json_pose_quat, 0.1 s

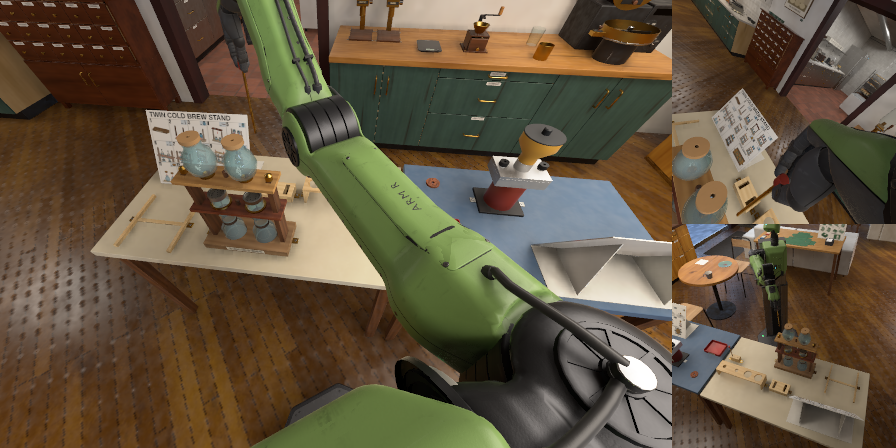R 739 -106 584, 2 5 -100, 100 1 2, 8, tips 14 35 124, 22 59 125, 4 56 125, -10 41 65. Base. Head -25 52. Camera 118 -32 803, 56 -26 -79, -42 -91 0
{"arm": {"position": [0.739, -0.106, 0.584], "rotation": [0.011, -0.704, -0.710, -0.027], "gripper": 0.008, "thumb": [0.014, 0.035, 0.124], "index": [0.022, 0.059, 0.125], "middle": [0.004, 0.056, 0.125], "ring": [-0.010, 0.041, 0.065]}, "base": [0.000, 0.000, 0.000], "head": [-0.437, 0.909]}

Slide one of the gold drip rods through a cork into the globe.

{"arm": {"position": [0.741, -0.059, 0.602], "rotation": [-0.013, -0.657, -0.753, -0.022], "gripper": 0.000, "thumb": [0.016, 0.047, 0.121], "index": [0.021, 0.051, 0.122], "middle": [0.005, 0.054, 0.123]}}
